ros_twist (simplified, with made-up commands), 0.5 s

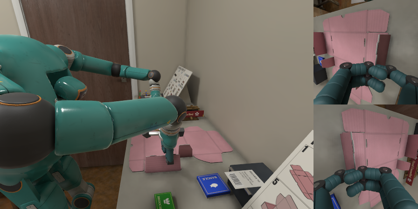R 503 -147 71, 0 50 -87, 0 87 50, 0, tips 0 -27 127, 12 -22 97, -12 -22 97. L 493 144 69, 0 -50 -87, 0 87 -50, 0, tips 0 26 126, 12 21 97, -12 21 97. Base. Camera 430 -646 425, 8 94 -33, 100 -9 -2

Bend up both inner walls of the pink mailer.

right_twist: {linear: {x: -0.001, y: -0.039, z: 0.015}, angular: {x: -0.13, y: 0.00, z: -0.01}}
right_gripper: {position: 0.000}
right_thumb: {thumb_x: 0.000, thumb_y: 0.000, thumb_z: 0.000}
right_index: {index_x: 0.000, index_y: 0.000, index_z: 0.000}
right_middle: {middle_x: 0.000, middle_y: 0.000, middle_z: 0.000}
left_twist: {linear: {x: 0.000, y: 0.042, z: 0.016}, angular: {x: 0.14, y: -0.01, z: 0.00}}
left_gripper: {position: 0.000}
left_thumb: {thumb_x: 0.000, thumb_y: 0.000, thumb_z: 0.000}
left_index: {index_x: 0.000, index_y: 0.000, index_z: 0.000}
left_middle: {middle_x: 0.000, middle_y: 0.000, middle_z: 0.000}
cmd_vel: {linear: {x: 0.000, y: 0.000}, angular: {z: 0.000}}
